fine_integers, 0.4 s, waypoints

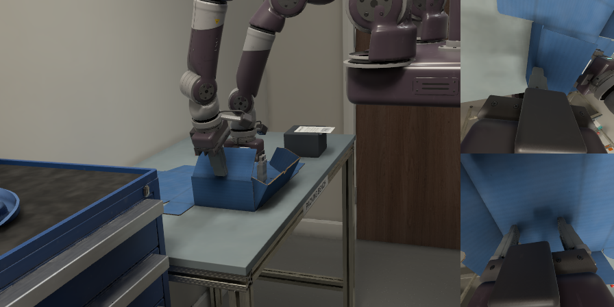R 451 -1 795, 0 0 -100, 100 6 0, 80. L 440 143 882, 2 -35 -94, 5 -94 35, 0. Base. Camera -206 1253 1266, 47 -84 -26, -88 -47 -6
45109,-118,79478,-21502,-22894,-39,8028,44009,14335,88158,27829,776,191,0,0,0,0

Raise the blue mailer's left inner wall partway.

44899,-159,78343,-21573,-22861,-141,8043,44012,14007,87864,27891,731,99,0,7,0,-2
